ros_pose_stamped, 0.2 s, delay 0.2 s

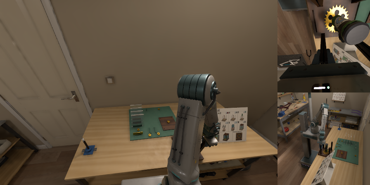R 313 -348 161, 1 -28 -96, 100 3 1, 20. Base. Camera 13 143 811, 83 -7 -55, -9 -100 0
pose: {position: {x: 0.3132, y: -0.3477, z: 0.1613}, orientation: {x: 0.691, y: 0.710, z: -0.096, w: 0.103}}
gripper: {position: 0.0198}
base: {forward: 0.0000, left: 0.0000, turn_left: 0.000}

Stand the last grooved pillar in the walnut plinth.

pose: {position: {x: 0.3122, y: -0.3476, z: 0.1611}, orientation: {x: 0.691, y: 0.709, z: -0.093, w: 0.106}}
gripper: {position: 0.0318}
base: {forward: -0.0001, left: 0.0000, turn_left: 0.000}
